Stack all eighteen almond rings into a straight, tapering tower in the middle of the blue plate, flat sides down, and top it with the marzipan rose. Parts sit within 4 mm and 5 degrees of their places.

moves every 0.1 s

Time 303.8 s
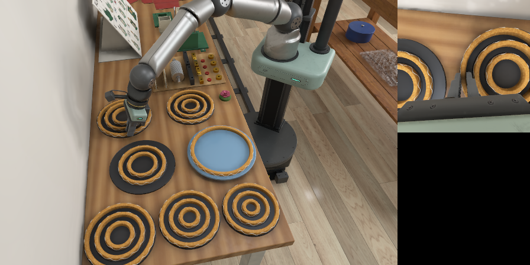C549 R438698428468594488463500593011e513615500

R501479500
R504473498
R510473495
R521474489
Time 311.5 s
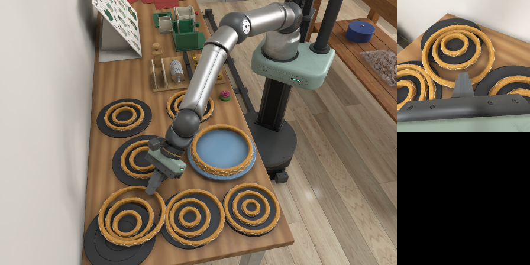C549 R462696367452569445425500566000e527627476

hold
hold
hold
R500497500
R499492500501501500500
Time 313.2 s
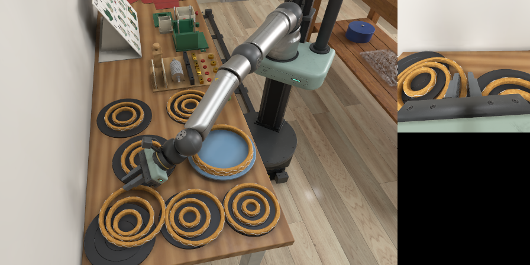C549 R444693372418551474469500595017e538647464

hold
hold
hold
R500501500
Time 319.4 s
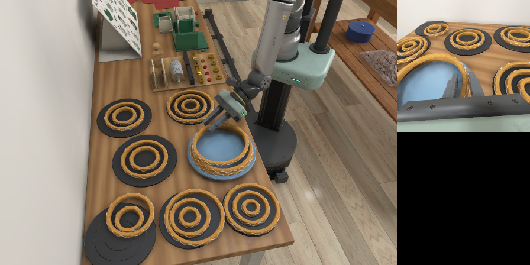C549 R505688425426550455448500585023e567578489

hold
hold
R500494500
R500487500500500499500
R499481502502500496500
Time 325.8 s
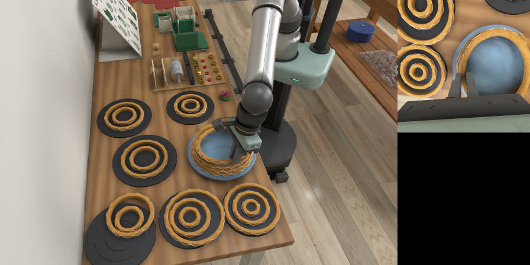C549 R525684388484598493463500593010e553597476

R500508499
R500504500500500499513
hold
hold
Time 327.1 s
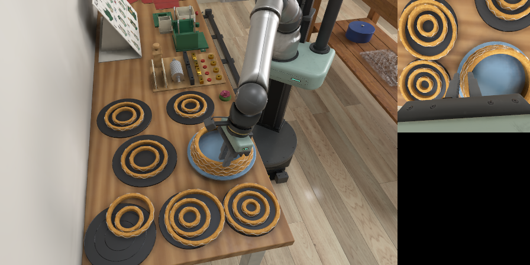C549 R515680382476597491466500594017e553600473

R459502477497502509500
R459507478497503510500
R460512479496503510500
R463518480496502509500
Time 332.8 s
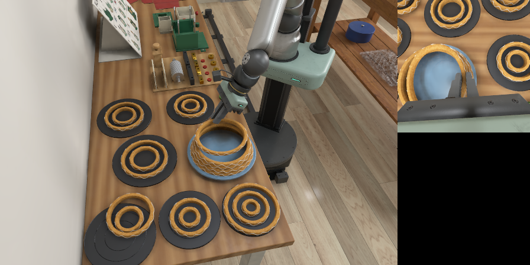C549 R511680425452587486471500596010e567572498

R500508500
R500504500500500500513
hold
hold
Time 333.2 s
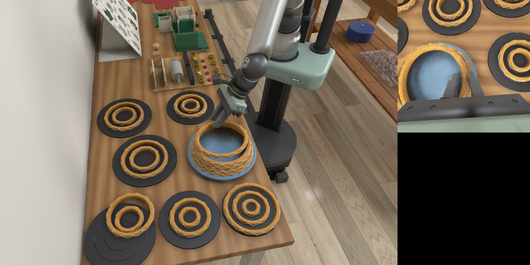C549 R511683425452587486472500596023e567573496

hold
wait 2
R500493500
R501487499
R505487491501503498500
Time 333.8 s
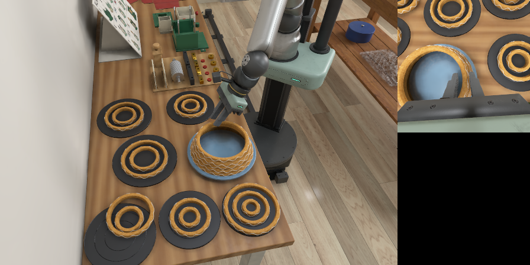C549 R512680425453587486471500596023e567572498

R510489480502506495494
R516490469502508492500
R521491463502509491500
R523494459502510490500
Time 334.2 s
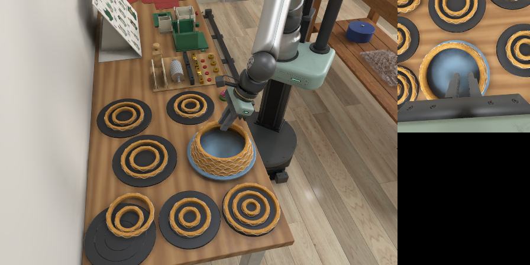C549 R518676413461592493483500599017e565577492

R523496458501510490500
R523499458500510490500
R523503458500510490500
R522508459500510490500
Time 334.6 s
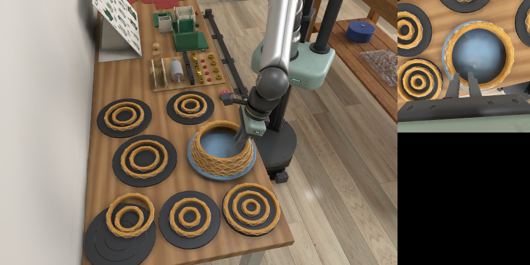C549 R529675394475597500498500600017e562590478

R521513460499510490500
R520521463499510490500
R518528467498510490500
R512532477498509491500
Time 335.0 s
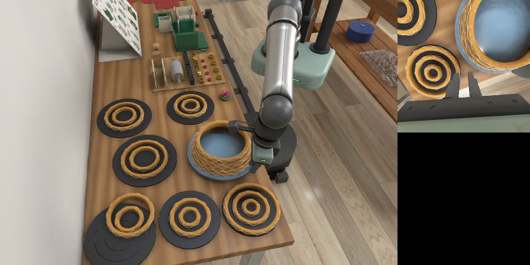C549 R538684378491600502514499599017e561609464

R508530487498507493500
R504524493498505495500
R502516497499504497500
R500508499
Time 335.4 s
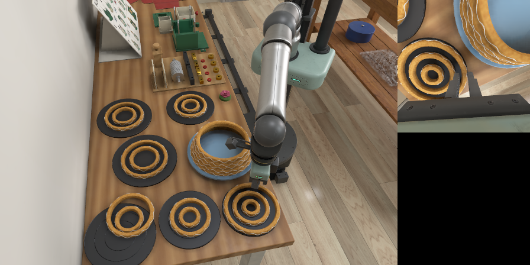C549 R541695374499600501523499597017e559618460

R500502500
hold
hold
hold
hold
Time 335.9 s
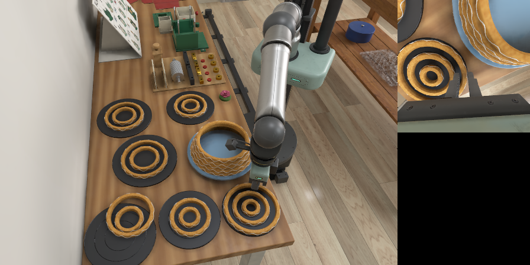C549 R541696374499600501523500597017e559618460

R500506500499500499500
R500511501
R499508501
R500503500
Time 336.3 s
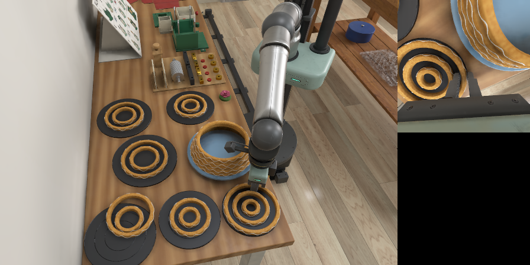C549 R541699374500600500523500597017e558618461

hold
R500501500500500500492
hold
hold
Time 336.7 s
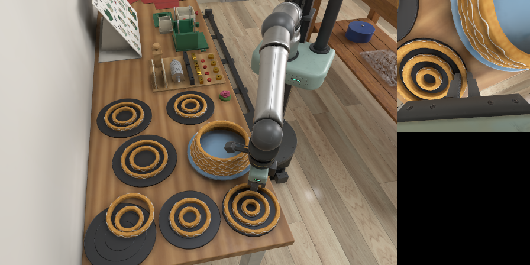C549 R541699374500600500523500597013e558619461

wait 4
R500499500
R500490500
R500479501
R500472503
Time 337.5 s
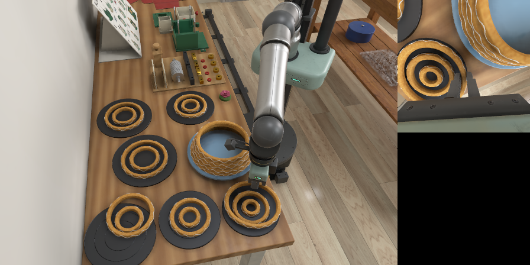C549 R541696374500600500523500597013e559617461

R498470507
R494467518500501500500
R490466529
R487471538500502500500
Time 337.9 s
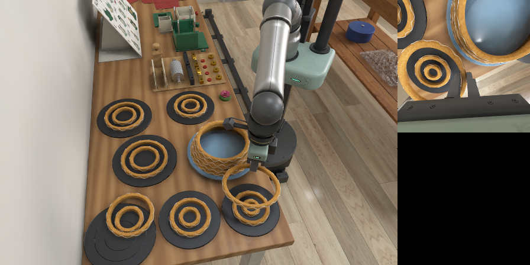C549 R539682380500600500524500597012e557603469

R486480542501502500500
R485486545501502500500
R484490546500503500500
R484494547500503500500
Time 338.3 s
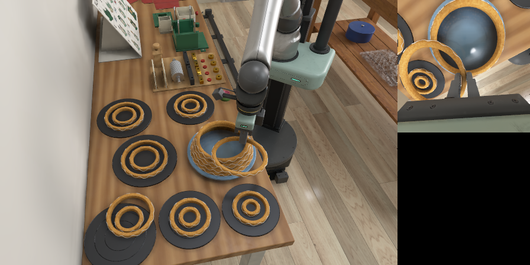C549 R531673402500600500528500596012e555586485

R484497547
R486500542501502500500
R488502535
R492504524500501500500
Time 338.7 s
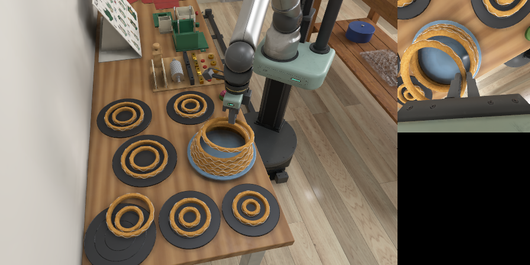C549 R525673420500600500531500595012e555577497

R495505515500501500500
R498503507
hold
hold
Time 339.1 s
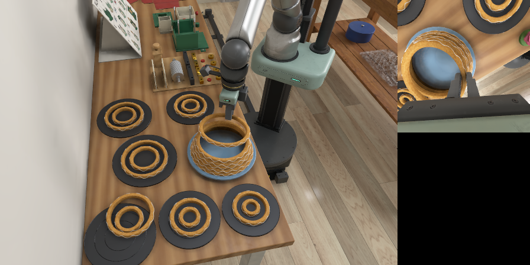C549 R523674424500600500532500595011e555576499

hold
R499507500
R499514500
R499516500
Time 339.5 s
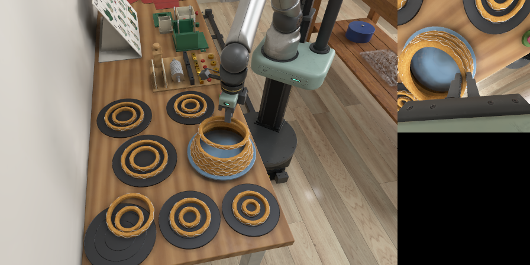C549 R523678424500600500532500595011e554577498

R500513499
R500508500
R500504500500500500512
hold
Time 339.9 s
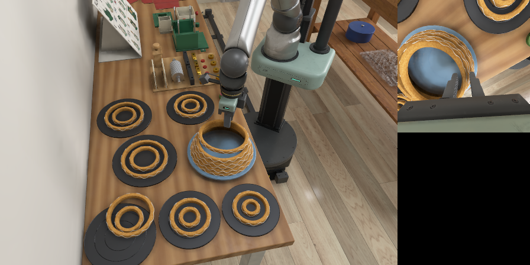C549 R523682424500600500532500595023e553578497

hold
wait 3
R500494500
R498488500499501500500
R488485497499505500500
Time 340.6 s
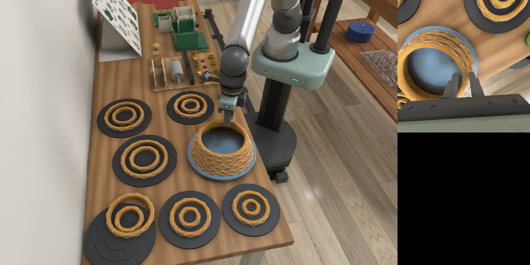C549 R523679424500600500532500595023e553577498

R476487493500509500494
R463492490500512500500
R454496488500514500500
R450501486500516500500
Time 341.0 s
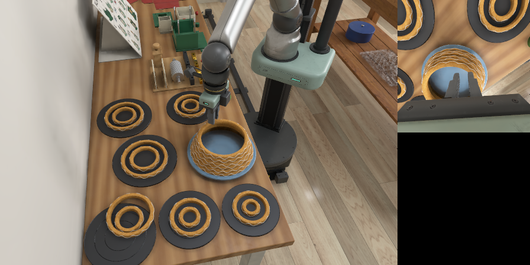C549 R507675420500600500548500588017e548583494

R449505486500516500500
R450509486500516500500
R451513487500516500500
R454520487500516500500
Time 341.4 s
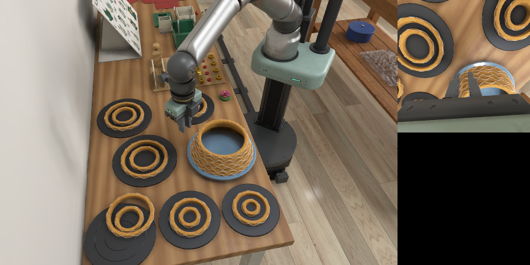C549 R488678414501600500566500575017e536599485

R457525488500515501500
R467529491499514501500
R477529494499512501500
R487523496500509501500
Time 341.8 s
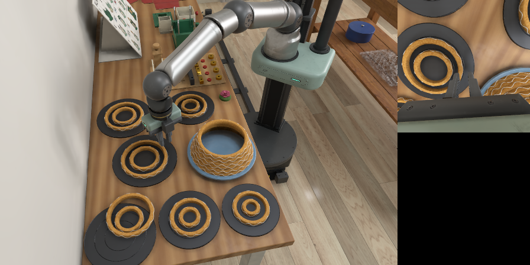C549 R470691410500600500582500557017e528620478

R495518498500505500500
R499508499499502500500
R499502500
hold
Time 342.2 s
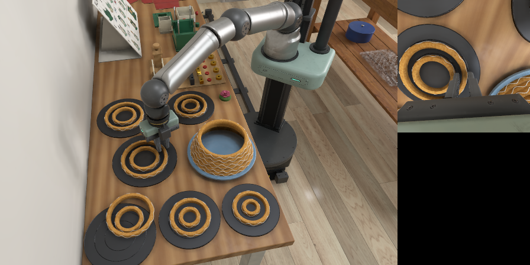C549 R469696409500600500585500552017e527624478

hold
R501501501
R501503501501500500500
R500506501
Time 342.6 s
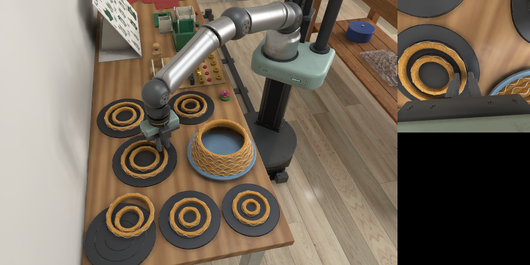C549 R469696409500600500585500553017e527624478

R500509500
R500506500
R500503500
hold
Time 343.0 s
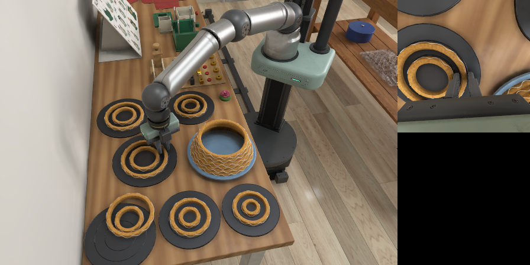C549 R469699409500600500585500553017e527625477

hold
R500500500500500500491
hold
hold
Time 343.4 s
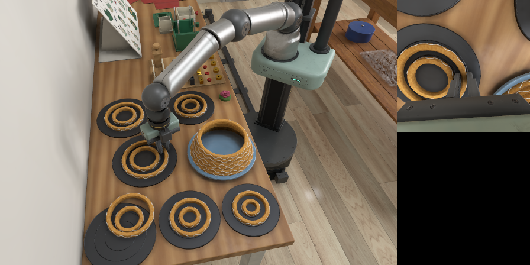C549 R469699410500600500585500552013e527625477

hold
hold
hold
R500501500500500501506
R500499500
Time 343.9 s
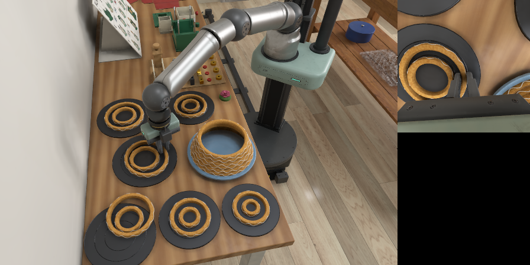C549 R469699410500600500585500552012e527624477

R500490500
R500479500499501500500
R503472499499505500500
R508470499500508500500
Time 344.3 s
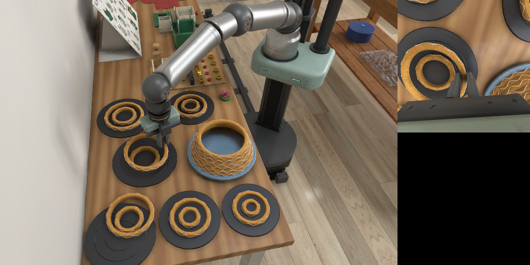C549 R470690409500600500588501548012e528620478

R520468497500511500500
R533468497500514500500
R542472496500515500500
R545479495500515499500
